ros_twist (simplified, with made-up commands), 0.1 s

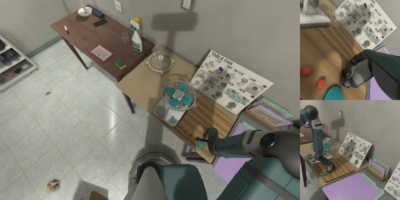R 330 367 31, 2 -1 -100, 60 80 1, 46, tips 15 16 125, 21 77 126, 4 77 125. Base. Head 90 65. Camera -60 234 884, 0 42 -91, 100 0 0

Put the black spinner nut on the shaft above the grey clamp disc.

twist: {linear: {x: 0.000, y: 0.000, z: 0.000}, angular: {x: 0.00, y: 0.00, z: 0.00}}
gripper: {position: 0.036}
thumb: {thumb_x: 0.000, thumb_y: 0.000, thumb_z: 0.000}
index: {index_x: 0.000, index_y: 0.000, index_z: 0.000}
middle: {middle_x: 0.000, middle_y: 0.000, middle_z: 0.000}
cmd_vel: {linear: {x: 0.000, y: 0.000}, angular: {z: 0.00}}
head: {pan: 0.00, tilt: 0.00}
